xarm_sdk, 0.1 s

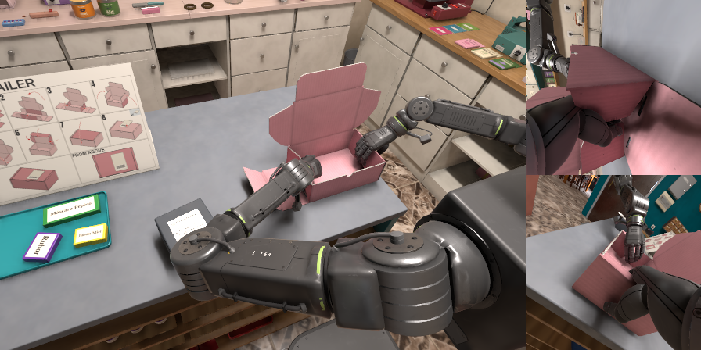R 474 -135 35, 0 10 -100, 5 99 10, 10, tips 14 33 103, 19 55 104, 4 56 105, -10 57 102, -23 58 91. L 505 77 23, 68 0 -73, 0 100 -1, 0, tips 13 -35 103, 18 -45 105, 3 -42 105, -11 -39 102, -23 -39 92. Base. Camera 3 441 685, 60 -28 -75, -37 -93 5
right.set_servo_cartesian([474.2, -134.8, 34.5, 174.4, -0.1, 176.9])
right.set_gripper_position(102)
right.move_thumb(14.1, 33.3, 102.9)
right.move_index(18.8, 54.9, 104.3)
right.move_middle(4.2, 56.3, 104.6)
right.move_ring(-10.2, 57.1, 102.1)
right.move_little(-22.6, 58.0, 91.3)
left.set_servo_cartesian([505.4, 76.7, 23.0, -179.6, 43.0, -179.7])
left.set_gripper_position(0)
left.move_thumb(13.1, -34.6, 102.9)
left.move_index(18.1, -44.8, 105.1)
left.move_middle(3.3, -42.0, 104.9)
left.move_ring(-11.1, -39.4, 101.7)
left.move_little(-23.3, -39.4, 91.8)
base.move(0.0, 0.0, 0.0)

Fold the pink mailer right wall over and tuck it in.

right.set_servo_cartesian([477.8, -136.3, 36.5, 172.2, -0.2, 175.0])
right.set_gripper_position(0)
right.move_thumb(18.9, 67.8, 80.0)
right.move_index(16.7, 38.9, 97.8)
right.move_middle(4.2, 48.7, 101.6)
right.move_ring(-10.2, 52.0, 100.5)
right.move_little(-22.8, 54.6, 91.6)
left.set_servo_cartesian([509.1, 78.2, 11.9, -179.4, 45.6, -179.0])
left.move_thumb(19.8, -72.2, 75.4)
left.move_index(15.6, -21.1, 91.7)
left.move_middle(4.4, -31.8, 98.6)
left.move_ring(-9.6, -34.4, 99.0)
left.move_little(-23.6, -39.3, 91.7)
